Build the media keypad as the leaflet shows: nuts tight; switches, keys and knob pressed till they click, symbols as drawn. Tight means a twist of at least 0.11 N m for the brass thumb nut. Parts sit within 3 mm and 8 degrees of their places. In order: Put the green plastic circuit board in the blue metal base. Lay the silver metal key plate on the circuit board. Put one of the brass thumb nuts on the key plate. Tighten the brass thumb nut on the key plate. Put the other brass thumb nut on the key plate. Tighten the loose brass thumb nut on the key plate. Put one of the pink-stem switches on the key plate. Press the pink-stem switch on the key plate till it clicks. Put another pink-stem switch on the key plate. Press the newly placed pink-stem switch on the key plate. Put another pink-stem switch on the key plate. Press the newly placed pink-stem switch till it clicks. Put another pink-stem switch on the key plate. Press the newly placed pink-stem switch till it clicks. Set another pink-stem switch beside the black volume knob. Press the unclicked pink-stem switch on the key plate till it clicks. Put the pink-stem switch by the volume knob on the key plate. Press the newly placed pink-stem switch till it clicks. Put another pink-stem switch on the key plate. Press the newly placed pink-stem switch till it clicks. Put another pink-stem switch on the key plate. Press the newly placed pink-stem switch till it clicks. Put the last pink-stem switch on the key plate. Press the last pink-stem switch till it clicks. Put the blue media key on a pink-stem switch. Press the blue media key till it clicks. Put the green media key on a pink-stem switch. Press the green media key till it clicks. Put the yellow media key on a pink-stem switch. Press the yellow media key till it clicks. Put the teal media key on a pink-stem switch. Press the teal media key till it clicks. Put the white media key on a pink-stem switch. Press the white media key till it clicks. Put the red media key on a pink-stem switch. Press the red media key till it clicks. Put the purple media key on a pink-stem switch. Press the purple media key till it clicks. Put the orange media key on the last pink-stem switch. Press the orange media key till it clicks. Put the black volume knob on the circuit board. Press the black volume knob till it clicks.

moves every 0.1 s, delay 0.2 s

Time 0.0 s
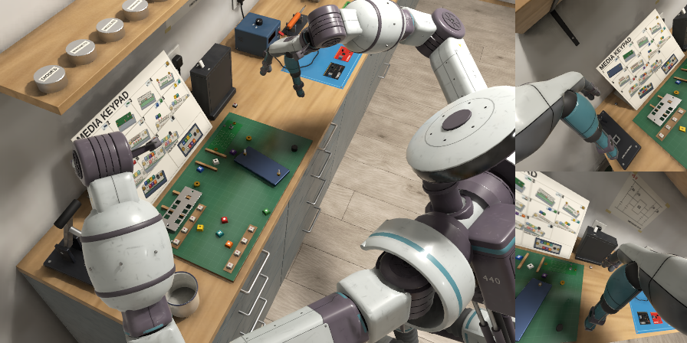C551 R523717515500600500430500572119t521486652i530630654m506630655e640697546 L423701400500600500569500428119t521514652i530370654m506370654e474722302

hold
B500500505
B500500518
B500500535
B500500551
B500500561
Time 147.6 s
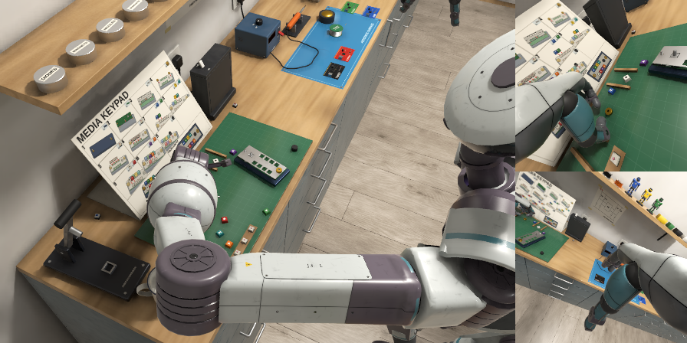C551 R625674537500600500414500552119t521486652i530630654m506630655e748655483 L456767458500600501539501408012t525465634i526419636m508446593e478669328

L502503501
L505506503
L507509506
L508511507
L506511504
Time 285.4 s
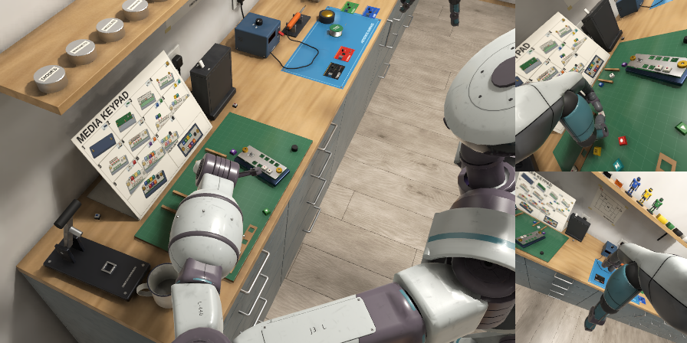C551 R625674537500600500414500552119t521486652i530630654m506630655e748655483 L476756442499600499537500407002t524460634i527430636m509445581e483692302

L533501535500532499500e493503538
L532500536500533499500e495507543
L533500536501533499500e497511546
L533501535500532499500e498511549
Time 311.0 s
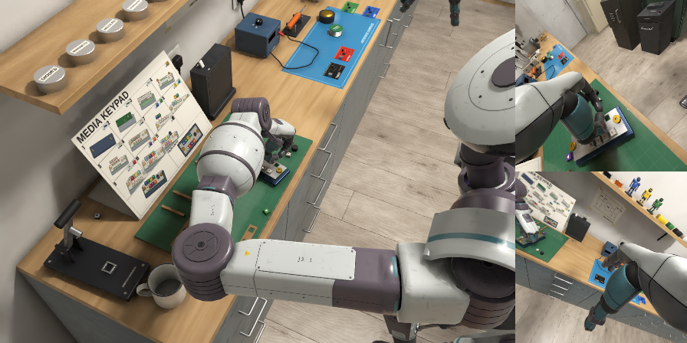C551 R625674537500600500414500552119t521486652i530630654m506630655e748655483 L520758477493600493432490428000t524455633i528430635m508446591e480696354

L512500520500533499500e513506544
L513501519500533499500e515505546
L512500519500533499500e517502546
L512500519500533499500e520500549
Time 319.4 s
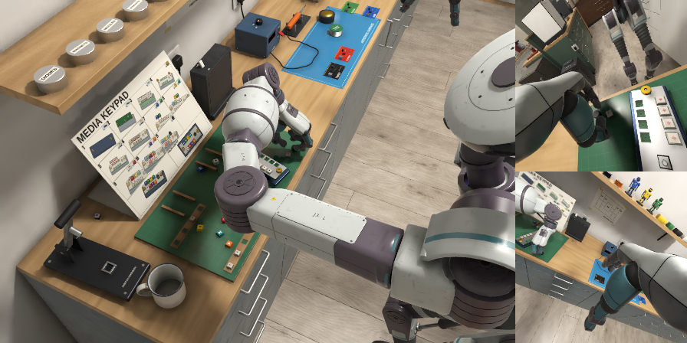C551 R625674537500600500414500552119t521486652i530630654m506630655e748655483 L531767494495600502404494526010t524463633i526420635m508446593e497703396

L500509497
hold
hold
hold
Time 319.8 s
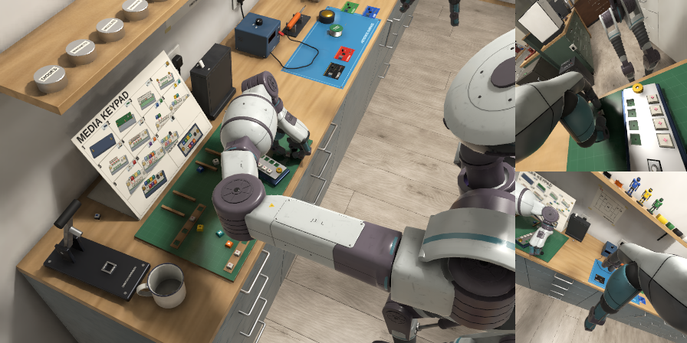C551 R624674537500600500414500552119t521486652i530630654m506630655e748655483 L530771492495600502404495527010t524463633i526420635m508446593e496706393

Lt500499500i500502500
Lt500496500i501505500
hold
Lt500496500i501505500
Li500505500
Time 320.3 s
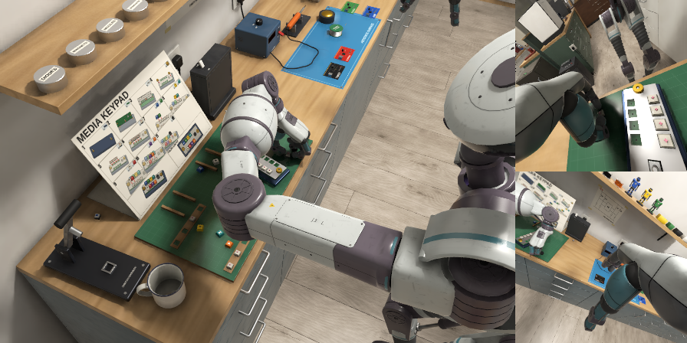C551 R625674537500600500414500552119t521486652i530630654m506630655e748655483 L530771492495600502404495527006t524461633i526423635m508446593e496706393

Lt500498500i500505500
Lt500497500i500505500
Lt500501500i500501500
Lt500499499i500502499m500500499
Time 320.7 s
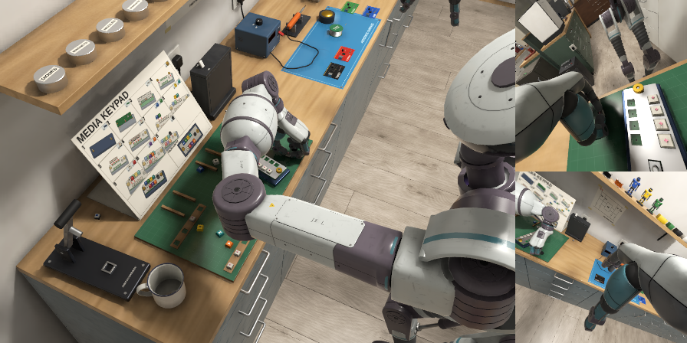C551 R625674537500600500414500552119t521486652i530630654m506630655e748655483 L530771492495600502404495527001t524459633i527428636m508446593e496706393

Lt501497498i501503498m500501496
L499500500
L499495500t501495498i501504498m500500496
L500489500m500500496e498492500
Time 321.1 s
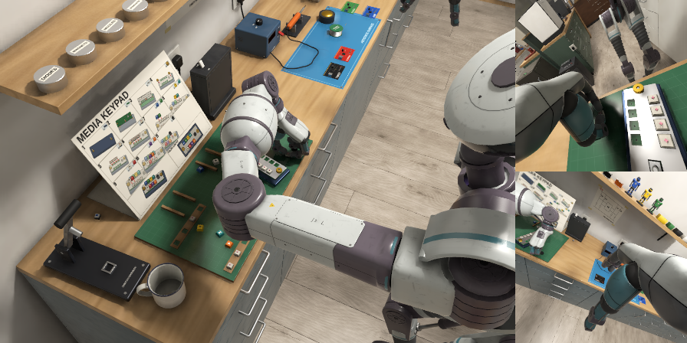C551 R625674537500600500414500552119t521486652i530630654m506630655e748655483 L530771492495600502404495527001t524459633i527429636m508446591e496706393

L500480500m500500496e497487500
L500473499500499500500m500500496e496486498
L497471496500491500500e491487489
L494475492500483499500m500500497e486490478
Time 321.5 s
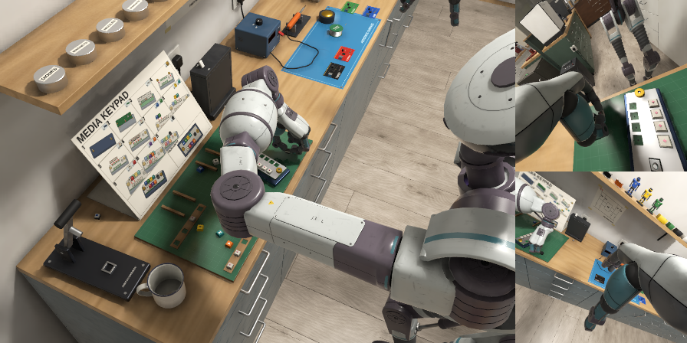C551 R625674537500600500414500552119t521486652i530630654m506630655e748655483 L530765492495600502404494527001t524459633i527429636m508446586e495703393

L491485488500475499500e482496466
L489494486500469500500m500499497e481500459
L488499485500467499500e482502454
L489500485501467499500e484500453
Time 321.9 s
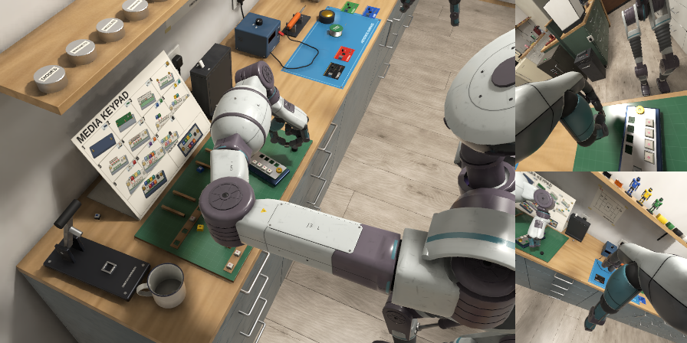C551 R625674537500600500414500551119t521486652i530630654m506630655e748655483 L528756488494600500400494498001t524459633i527429636m508446582e490699385

L489501485501466499500e485498453
L489501485501466500500
L489503485501468500500
L491506487501472499500
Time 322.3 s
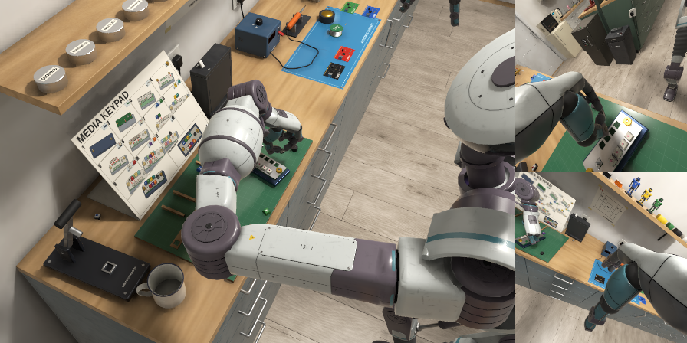C551 R625674537500600500414500552119t521486652i530630654m506630655e748655483 L523756481495600497413494450001t524459633i527429636m508445581e483698366

L494511491501481499500e496499476
L497513496501490500500
L499510499
hold
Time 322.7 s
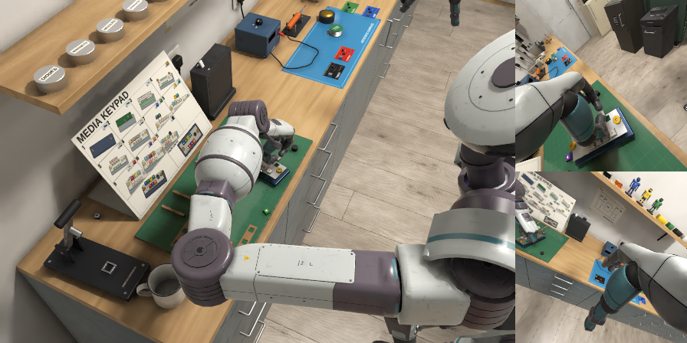C551 R625674536500600500414500552119t521486652i530630654m506630655e748655483 L520759477496600496436495424001t524459633i527429636m508445581e480697352

hold
hold
hold
hold
hold
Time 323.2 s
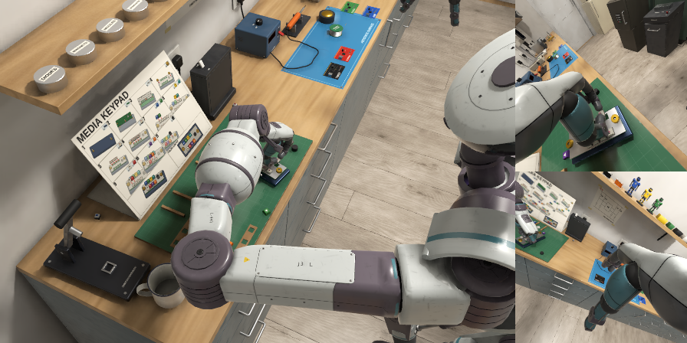C551 R625674537500600500414500552119t521486652i530630654m506630655e748655483 L520761477496600497437495423001t524459633i527429636m508445581e480697351

L499505499500499500500
L499509498500498500500
L499510498
L500507499
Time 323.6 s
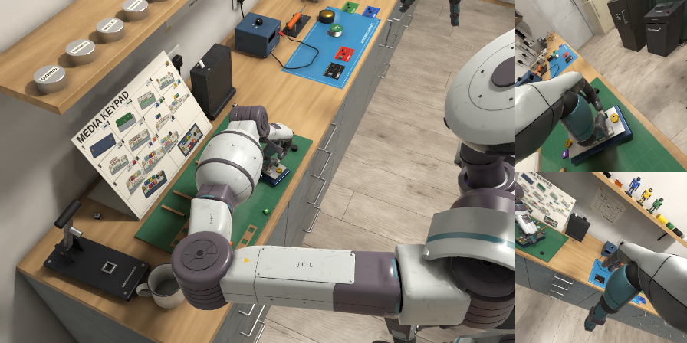C551 R625674537500600500414500552119t521486652i530630654m506630655e748655483 L519762476496600496437495422001t524459633i527429636m508445581e480698350

hold
L500502500
hold
hold
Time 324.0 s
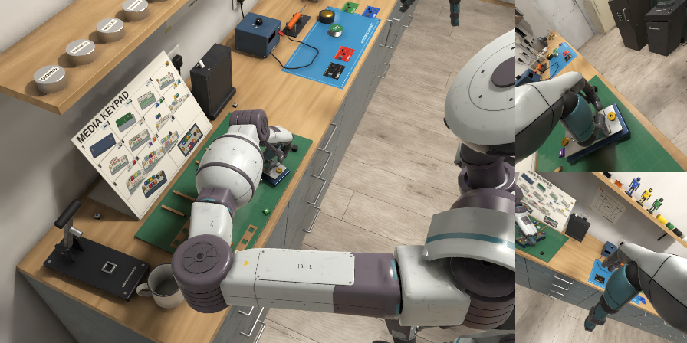C551 R625674537500600500414500552119t521486652i530630654m506630655e748655483 L519764476496600497438495422001t524458633i527429636m508445581e480699350

Lt500498500i500502499
Lt500500501i500501500
Lt500501500i500499500
hold
Lt500502500i500498500
Lt500503500i500498500
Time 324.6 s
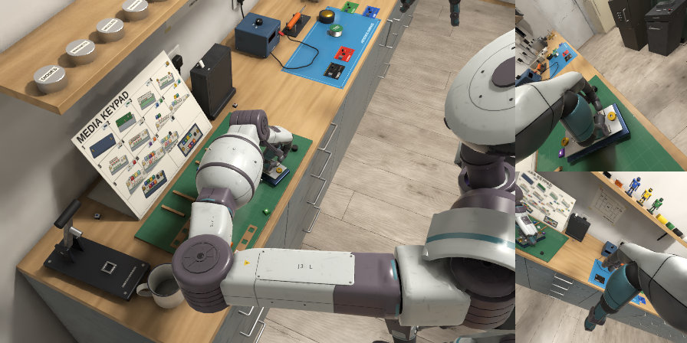C551 R625674537500600500414500552119t521486652i530630654m506630655e748655483 L519764476496600497438495422001t524458633i527429636m508445581e480699350

Lt500507501i499495500m500500501
Lt500507501i499493500m500501506
Lt500504501m500500507
Li500497499m500500508
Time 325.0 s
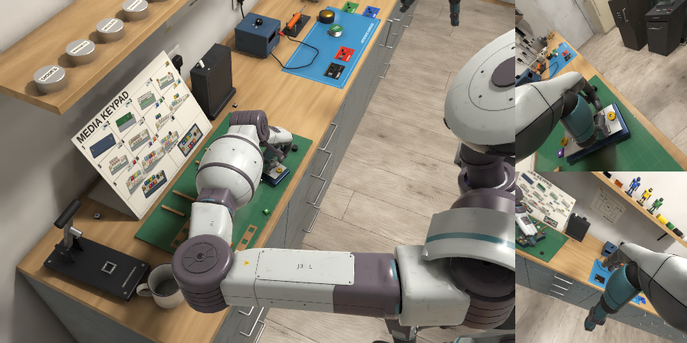C551 R625674537500600500414500552119t521486652i530630654m506630655e748655483 L519764476496600497438495422005t524461632i527426636m508445581e480700350

L499498499t501501501i500499499m500500506
L499494500m500500505
L503492503
L508494508500502500500t500499500
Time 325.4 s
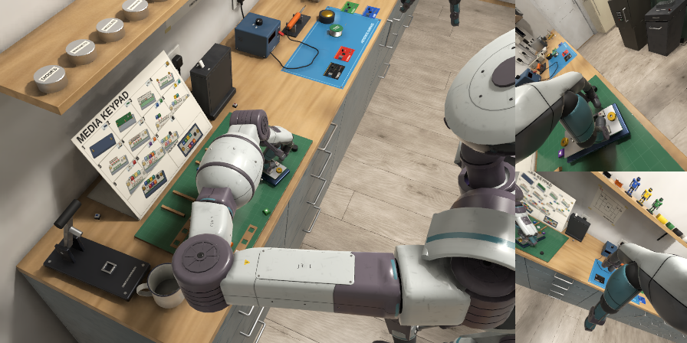C551 R625674537500600500414500552119t521486652i530630654m506630655e748655483 L519764476496600496438495422011t524465633i526420635m508446590e480699350

L509499509t500498500
L506506507e501500508
L503511503500501500500
L500511500
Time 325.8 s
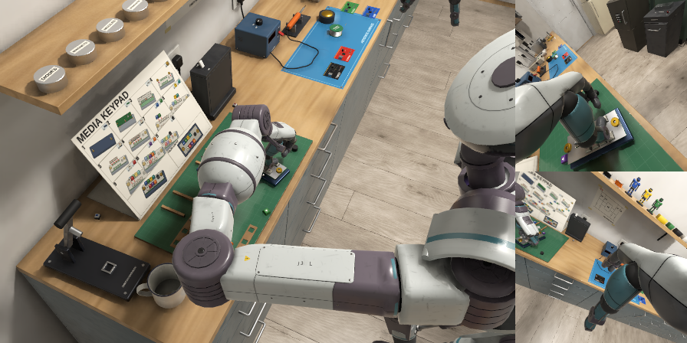C551 R625674537500600500414500552119t521486652i530630654m506630655e748655483 L522762478496600497437495423011t525464633i526420635m508446593e480699353

L500509499
L500503500t499500501
L501497501
L500493501t500500502
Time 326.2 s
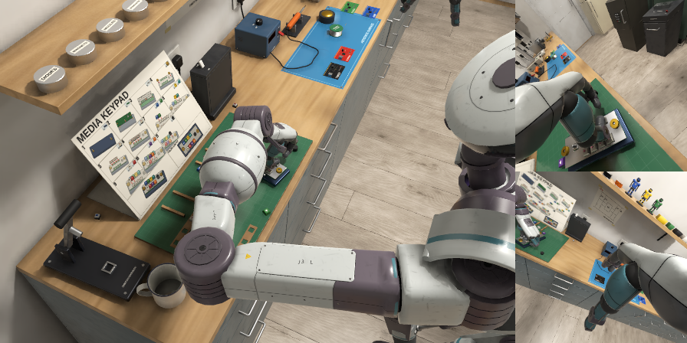C551 R625674536500600500414500551119t521486652i530630654m506630655e748655483 L522764479496600497436495423010t524463631i526420635m508446593e481699354

L500491500
hold
L500501500
L499506500
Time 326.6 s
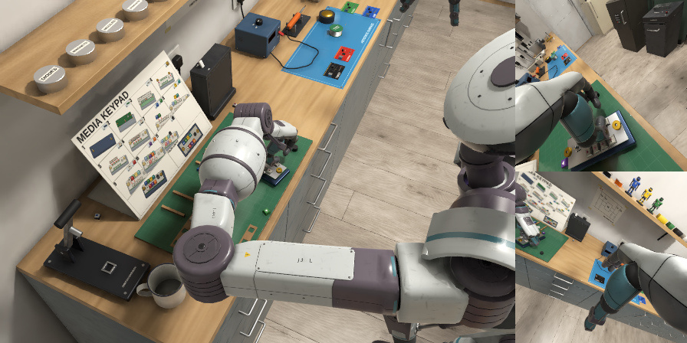C551 R625674537500600500414500552119t521486652i530630654m506630655e748655484 L522761479496600496436495423010t524463633i526420635m508446593e480698354

L500510500
L500512500
L500512500e501503501
L500515500t500500501
